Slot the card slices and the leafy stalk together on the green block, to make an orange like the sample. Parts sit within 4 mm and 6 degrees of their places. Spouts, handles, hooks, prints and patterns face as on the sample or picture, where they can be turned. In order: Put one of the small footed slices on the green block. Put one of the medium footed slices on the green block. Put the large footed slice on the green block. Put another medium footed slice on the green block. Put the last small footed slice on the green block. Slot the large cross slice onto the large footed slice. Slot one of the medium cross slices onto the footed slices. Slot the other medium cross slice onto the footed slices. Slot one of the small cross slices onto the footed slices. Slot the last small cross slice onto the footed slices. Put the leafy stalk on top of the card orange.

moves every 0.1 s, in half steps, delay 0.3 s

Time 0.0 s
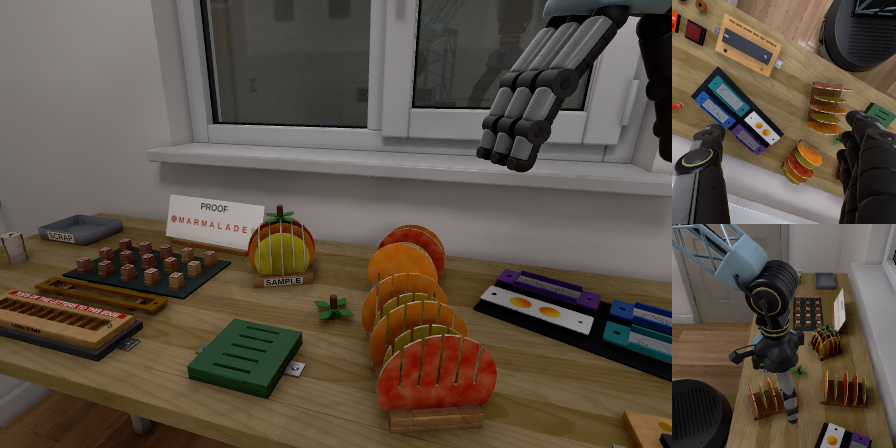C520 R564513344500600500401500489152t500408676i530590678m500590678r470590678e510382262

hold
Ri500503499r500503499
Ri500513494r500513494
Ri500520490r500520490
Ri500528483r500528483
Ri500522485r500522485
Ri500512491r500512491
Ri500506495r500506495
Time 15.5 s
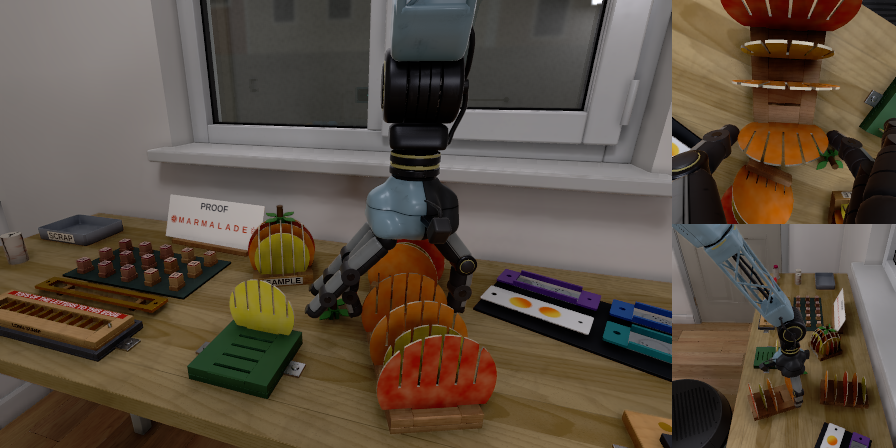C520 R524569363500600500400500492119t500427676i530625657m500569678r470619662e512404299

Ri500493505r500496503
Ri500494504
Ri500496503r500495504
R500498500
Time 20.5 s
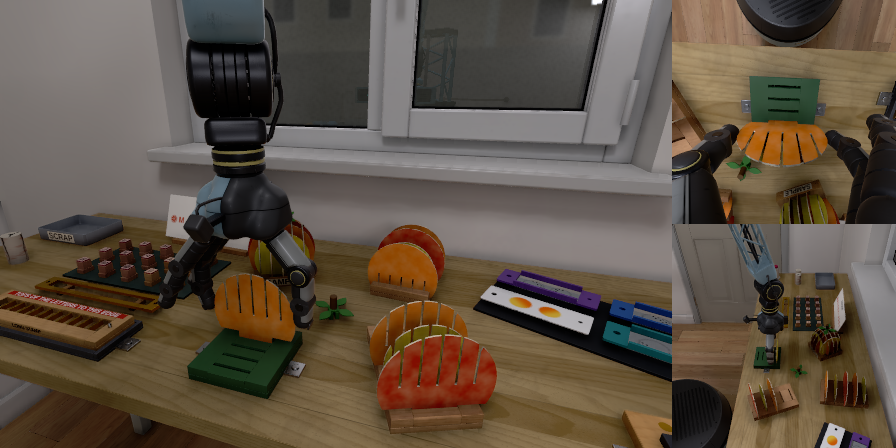C520 R473567359500600499405500531117t500427676i530611667m500567678r470611667e476390317

R502508501t500524501i500492505m500464498r500492505
R500512500i500492504r500492504
R500514500i500493503
R500514500i500494503r500495502
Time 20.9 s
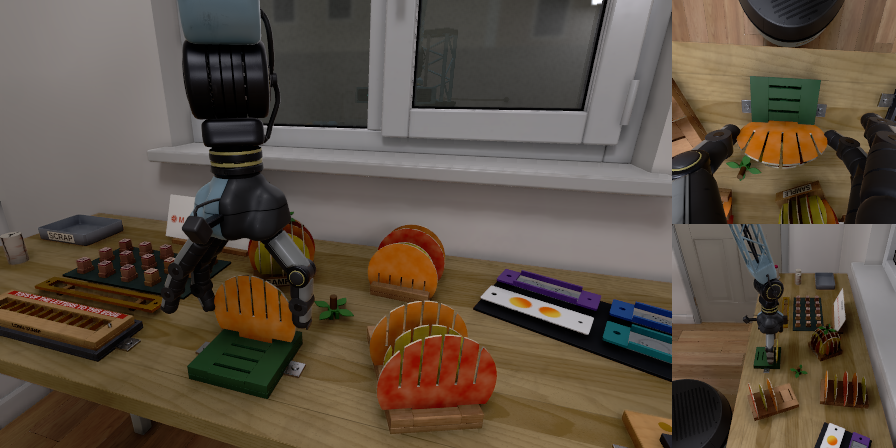C520 R472568359501600499405501530114t500428676i530604671m500566678r470605671e474390318

R500506500r500496502
R498502499
hold
hold
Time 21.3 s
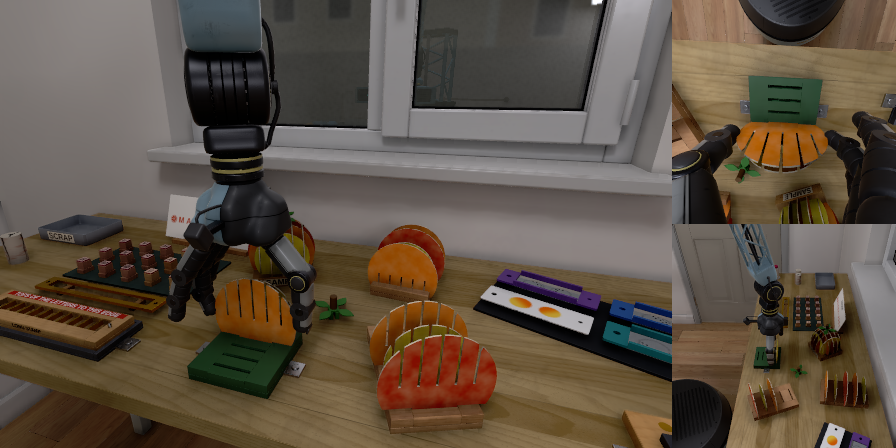C520 R472569359501600499405501530114t500428676i530596675m500566678r470597675e474392320

hold
R500500500t500512501m500482500
Rt500501500m500500501
R501500498t500499500m500501500
hold
R500498500t500499500m500499500
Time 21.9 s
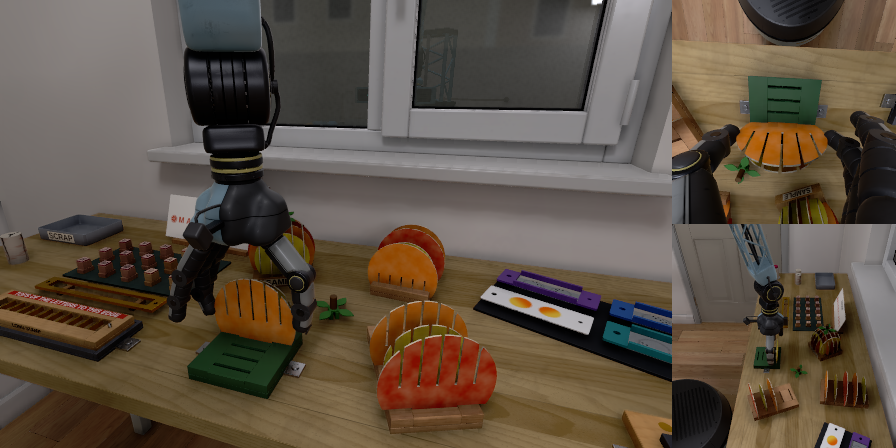C520 R472569359501600499405501530115t500428676i530595676m500566678r470595676e474392319

R500496500m500500501
R500484500t500495501i500502499m500504500r500502499
R500468500t500490501i500515492m500513500r500515492
R500440500t500490501i500519489m500513500r500517491
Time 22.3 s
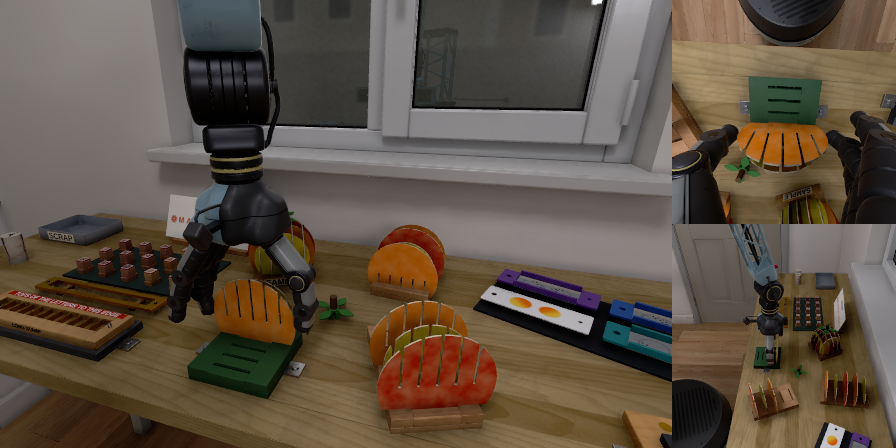C520 R472569359501600499405501530119t500426676i530595676m500568678r470595676e474391319

R504420498t500493500i500519488m500509500r500516490
R528412486500496500500i500515489r500516489
R552422471499490502500t500500499i500511491r500513490
R577444457499486502500i500507494r500509492
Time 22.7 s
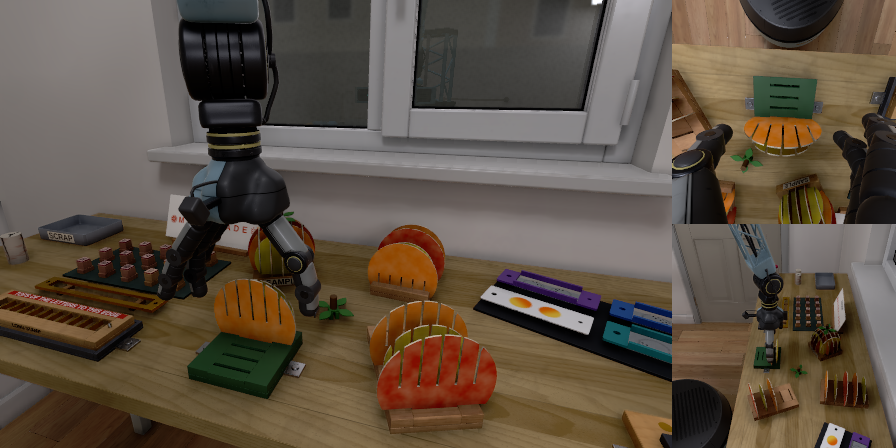C520 R472560359502600500405502530141t500416677i530610668m500581679r470609669e474387315

R591464451499482502500t500501500i500504496
R599482447499480502500t500501500r500505496
R601492445500480503500r500503497
R601498445500482503500
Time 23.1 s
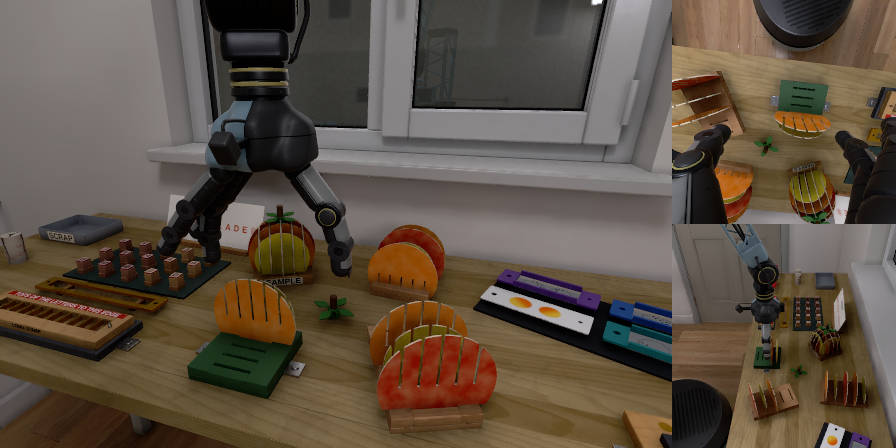C520 R484546352502600500403502523143t500415676i530623658m500582679r470620661e479377298

R599502444500482500500i500501500r500505496
R597506447500482500500r500505496
R593510449500482500500
R579514457500484500500r500503497
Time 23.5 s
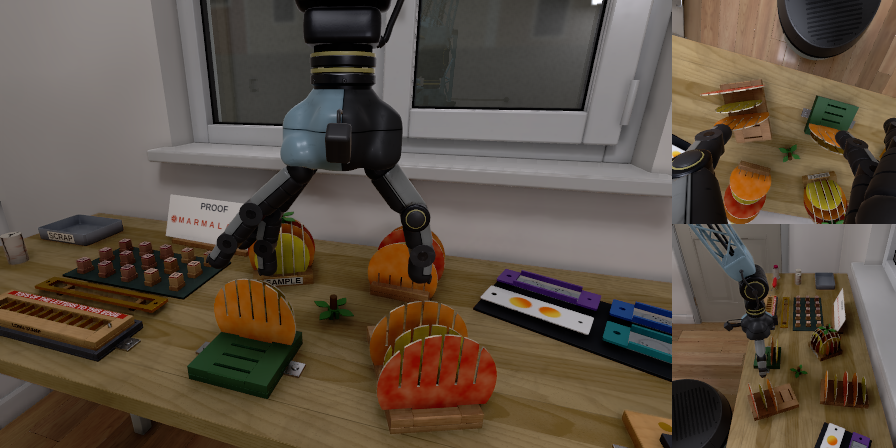C520 R505544341500600500400500508143t500416676i530624657m500582679r470619662e492376283

R561518465500488500500
R540520477498492499500
R522520487
R508514496501498498500
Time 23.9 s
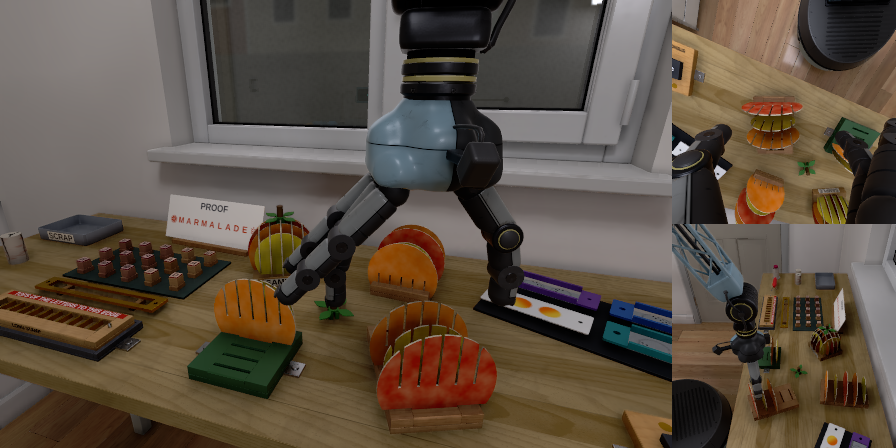C520 R523546331499600500400499496143t500416676i530625657m500582679r470624658e504380272

hold
hold
hold
R502514501t500501500
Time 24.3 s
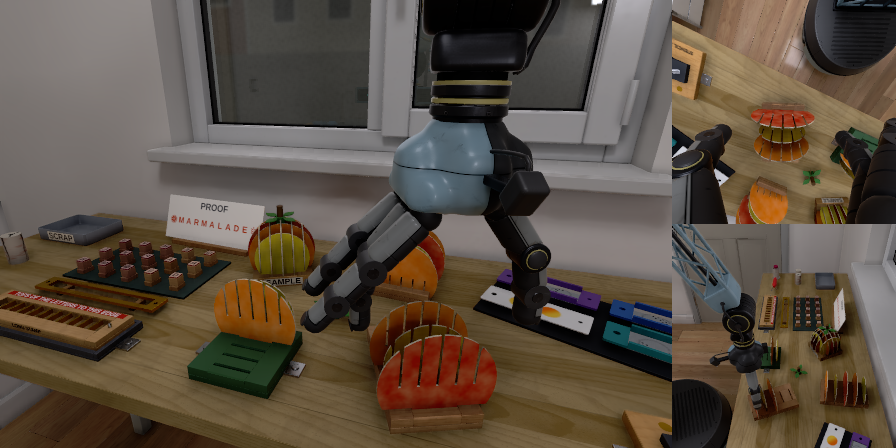C520 R527550329500600500400500493142t500416676i530625657m500582679r470625657e508383271

R502528501t500503500m500496500
R500548500t500503501i500499501m500496501r500499501
R500562500t500500499i500499500m500501500r500500501
R500564500t500501499m500499499
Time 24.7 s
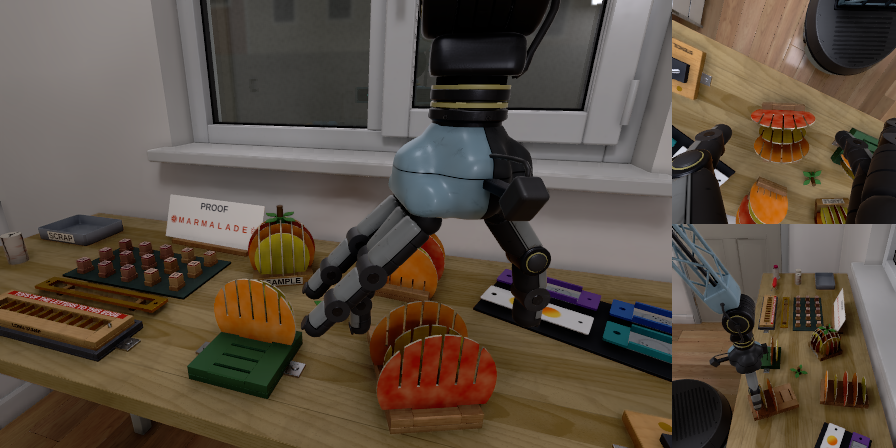C520 R527552329500600500400500493142t500417676i530625657m500582679r470625657e508383271

R498558499t500501500m500497500r500499501
R498542499t500500499i500503497m500501499r500499500
R500528500t500499500m500501500r500501499
R499512502t500501500m500500499r500503497
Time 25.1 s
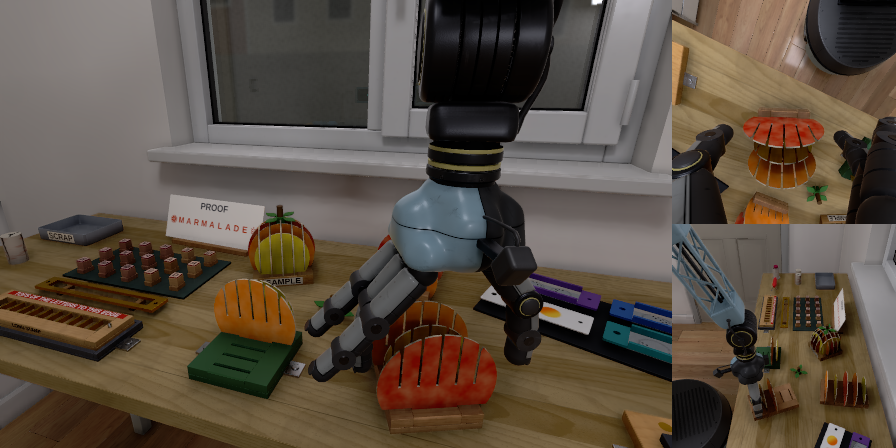C520 R527564329500600500400500493137t500419676i530620661m500579679r470624657e512390278

R500504500m500499500
Rt500501500
hold
hold
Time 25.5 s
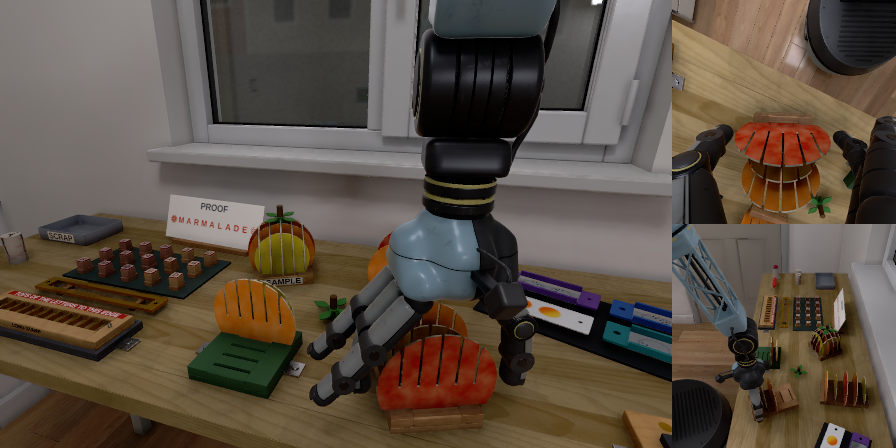C520 R527569329500600500400500493136t500419676i530620661m500578678r470622659e514395283

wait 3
Rt500503500m500497500r500503498
Rt500505500m500495500
hold
Rt500503500m500495500
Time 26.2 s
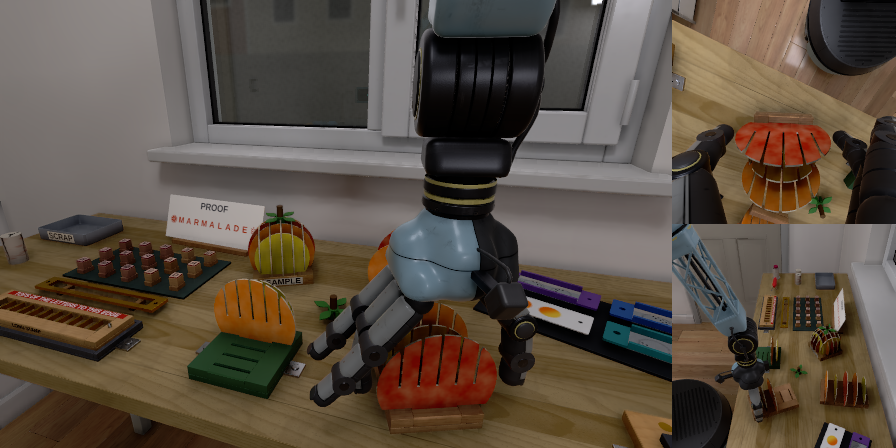C520 R527569329500600500400500493135t500420676i530620661m500578678r470622659e514395283

Rt500502500m500495500
Rt500502500m500495500
Rt500500501m500498501r500500501
Rt500501501i500502498m500496501r500495505
Rt500503501i500499500m500494501r500493506
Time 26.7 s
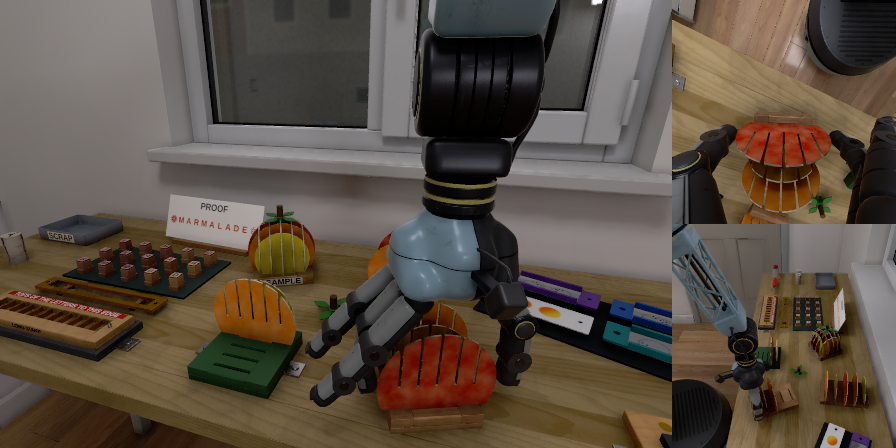C520 R527569329500600500400500493125t500424676i530620661m500572678r470624657e514395283

Rt500504500i500499501m500495500
hold
Ri500502499r500501499
Rm500495501r500502498
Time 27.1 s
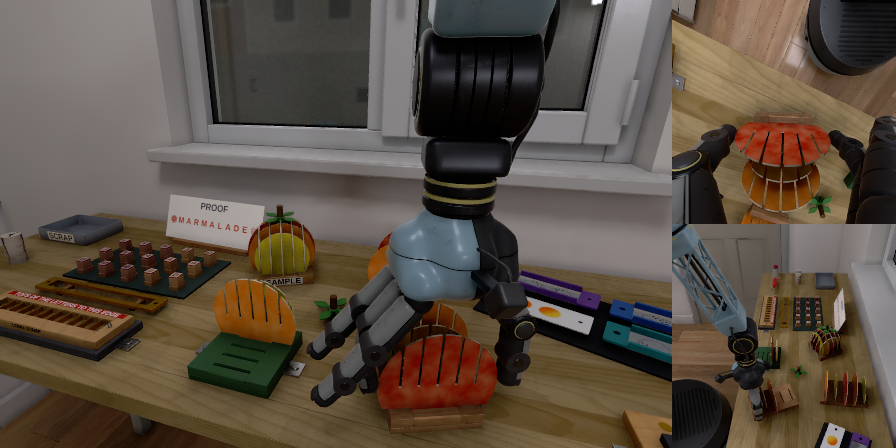C520 R527569329500600500400500493124t500424676i530618663m500571678r470621661e514394283

R498494499
R498482499t500503501i500498501
R500466500
R500454500i500497502r500505496
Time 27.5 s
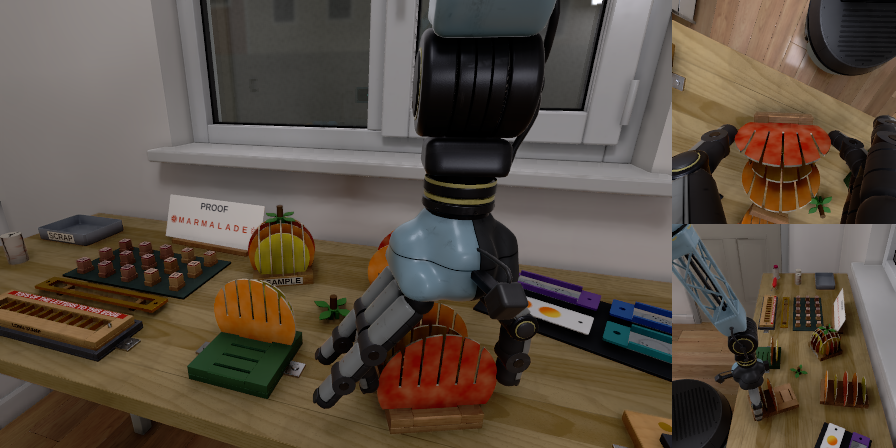C520 R527569329500600500400500493123t500425676i530617664m500571678r470614666e514395283

R498440499i500495503e488466456
R500426500
R493414502499502502500
R484406508499504502500
